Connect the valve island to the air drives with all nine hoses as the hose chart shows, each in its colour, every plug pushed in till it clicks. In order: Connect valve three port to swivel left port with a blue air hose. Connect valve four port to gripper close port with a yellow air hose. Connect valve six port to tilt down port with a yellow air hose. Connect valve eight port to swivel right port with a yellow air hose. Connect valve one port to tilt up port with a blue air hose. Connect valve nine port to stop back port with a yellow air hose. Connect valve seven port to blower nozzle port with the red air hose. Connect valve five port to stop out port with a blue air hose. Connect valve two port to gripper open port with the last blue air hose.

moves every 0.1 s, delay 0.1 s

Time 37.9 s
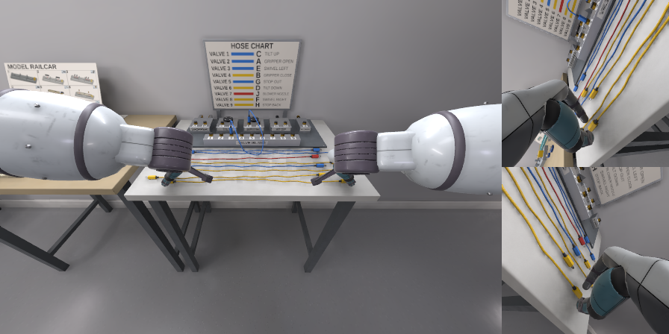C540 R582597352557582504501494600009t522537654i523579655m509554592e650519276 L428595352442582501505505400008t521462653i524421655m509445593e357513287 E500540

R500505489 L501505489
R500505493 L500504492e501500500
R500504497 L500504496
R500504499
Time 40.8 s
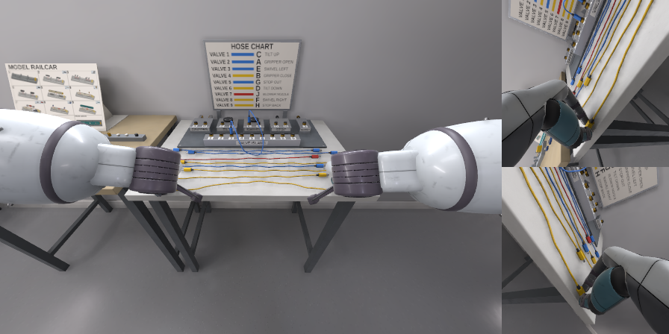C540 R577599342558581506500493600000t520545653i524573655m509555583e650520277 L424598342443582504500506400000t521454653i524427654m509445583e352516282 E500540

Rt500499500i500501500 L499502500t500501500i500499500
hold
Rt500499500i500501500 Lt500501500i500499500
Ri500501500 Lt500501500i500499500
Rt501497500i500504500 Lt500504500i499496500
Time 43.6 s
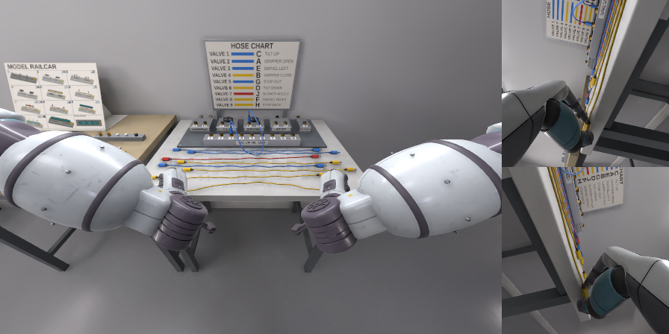C540 R576601339574562526500462592006t521539653i523577655m508555592e629511298 L426599339426562525500537407005t521460653i524423655m508446592e373508301 E500540

Rt500504499i500497500m500499500 Lt502483495i503517494
Rt501507498i501494498m500500497 Lt501488497i501511497m500500496
Rt501515496i502487496m500499496 Lt502484495i502514495m500500496
Rt502521493i503481493m500500496 Lt503482494i502516494m500500496
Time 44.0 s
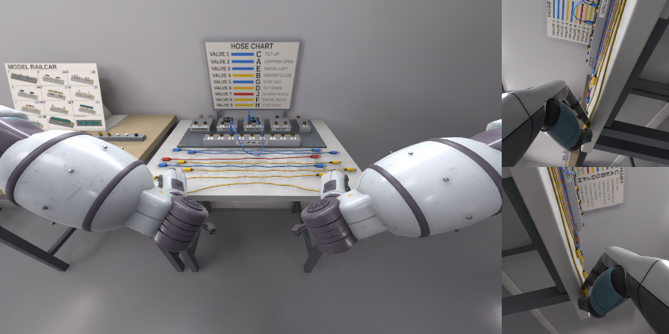C540 R576601338574562525500462593001t522543652i524574654m508554591e629511298 L426599339425562525500538407000t521456652i525428653m509446588e373508301 E500540

Ri503481493m500500496 Lt504481493i503518493m500500496
Rt503519493i503480492m500500496 Lm500500496
Rm500500496 Lm500500496
Rt504519493m500500496
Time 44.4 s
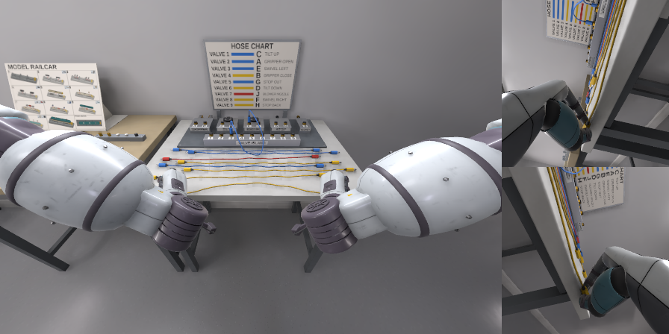C540 R576601338574562525500462593000t520545652i524573654m508554585e629511298 L426599339425562525500538407000t520455651i524429653m509446582e374508301 E500540

Rm500500496 Lm500499498
hold
Rt505519493m500501497
hold
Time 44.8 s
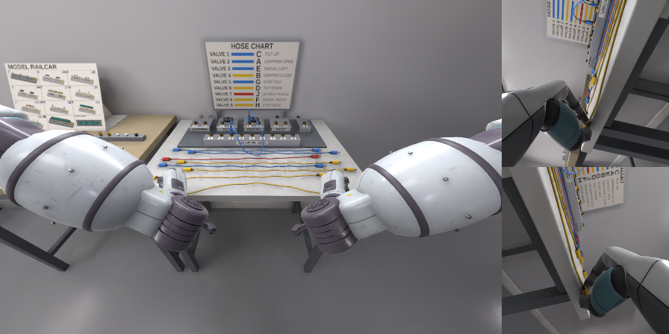C540 R576601338574562525500462593000t520546652i524573654m509554581e629511298 L426599339425562525500538407000t520454651i525430653m509445579e374508301 E500540

hold
hold
Lt505483495i503517494m500499499
hold
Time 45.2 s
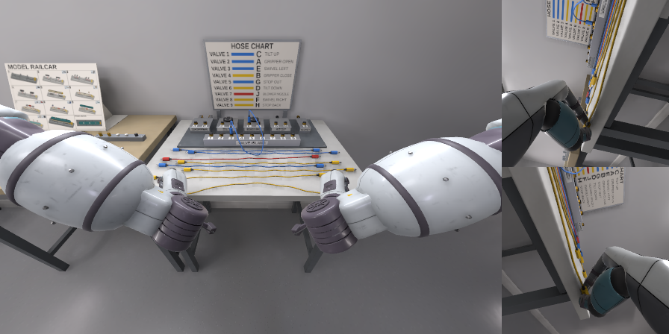C540 R576601338574562525500462593000t520545652i524573654m509555579e629511298 L426599339425562525500538407000t520454651i525430653m509445579e374508301 E500540

hold
hold
hold
R499496501499500501500 L502496501498500499500
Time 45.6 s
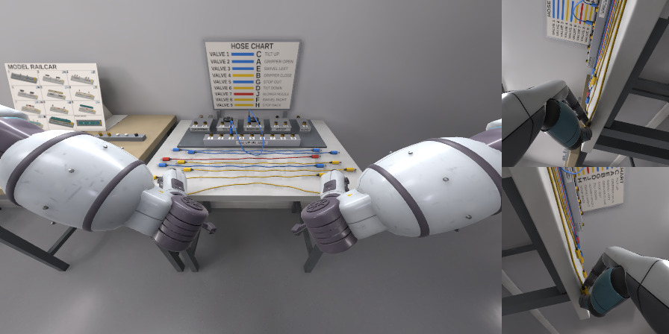C540 R576601338574562525500462593000t520546652i524573654m509555579e629511298 L426599339425562525500538407000t521454652i525430654m509444578e374508301 E500540

R497491502497499503500 L503491502497501497500
R495483504495498505500 L504484505496501495500
R492477507493497508500t504513496i502487496m500501499e520491477 L505478508494502492500t506481493e477493476
R486474513493496511500t504510497i501490497e523497475 L505474516494503489500e467499469
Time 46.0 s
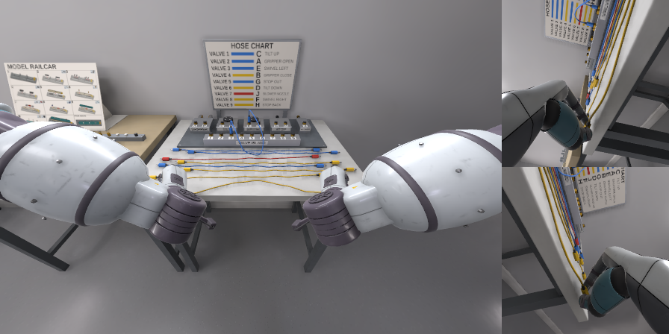C540 R574596339571567523500468595000t520545652i524572654m509556579e634508292 L427594340429567522501533405000t521455652i525430654m509444578e368505295 E500540

R481473519493495514500t505513496i502487496e521499477 L504474524495504486500e463509465
R476473525494494516500t504515495i502485495e519506481 L502474533496504484500e464512465
R474473528495494517500t504518494i503482494e514506485 L500475539496504482500e467518468
R473474530495494518500t504520493i503481493e509500489 L500475542497505482500e473518473
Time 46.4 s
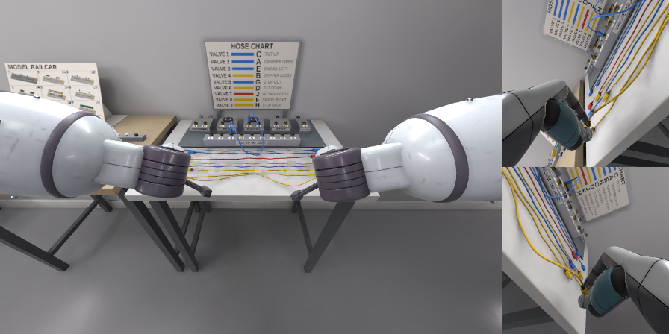C540 R566587347556580520499476597000t521545652i524573654m509556578e640508286 L429585350443580520502525403000t521456652i525429654m509444578e357507285 E500540

R473474530495493518500e505497492 L499476542498505482500
R473475530495493518500e504496494 L499476542498505481500
R473475530495494519500e501496497 L499475542497505481500
R473474531495494519500 L499476542497505481500
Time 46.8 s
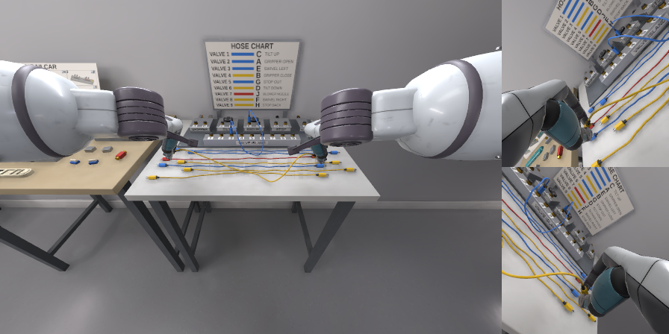C540 R553576360533593517495484599000t521545652i524572654m509556578e642507283 L431575368467593518502520402000t521456652i525429654m509444578e349511276 E500540

R473475531496493518500 L499477542498505481500
R473476531496493518500 L499478542498504481500
R473477531495494519500e494501507 L499478542497504481500e502501504
R473480531495494519500e492502510 L500480543497504481500e505501508
